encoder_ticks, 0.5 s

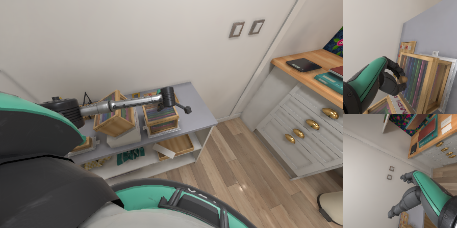R joints -2 39 48 122 -93 70 -97, 418 -383 556, 52 86 3, 82 -48 -32, 96, tips 15 -12 123, 21 106 124, 4 106 125, -13 107 122, -28 104 102. L joints 39 45 -63 106 11 -90 51, 469 252 155, -8 45 -89, -99 -12 3, 16, tips 15 -25 124, 24 -57 126, 7 -55 125, -10 -42 56, -22 -42 51. Torso joints 450. Base. Head 22 51. Camera 71 28 662, 58 23 -78, 37 -93 0
2024,2497,2594,3439,992,2839,939,96,15,-12,123,21,106,124,4,106,125,-13,107,122,-28,104,102,2493,2564,1335,3253,2172,1028,2632,16,15,-25,124,24,-57,126,7,-55,125,-10,-42,56,-22,-42,51,450,0,0,2048,2297,2634

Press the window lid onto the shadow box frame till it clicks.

2025,2498,2591,3438,990,2837,940,96,15,-12,123,21,106,124,4,106,125,-13,107,122,-28,104,102,2483,2555,1328,3231,2159,1048,2640,1,16,-37,122,23,-49,123,6,-51,123,-11,-43,56,-21,-42,51,450,0,0,2048,2297,2634
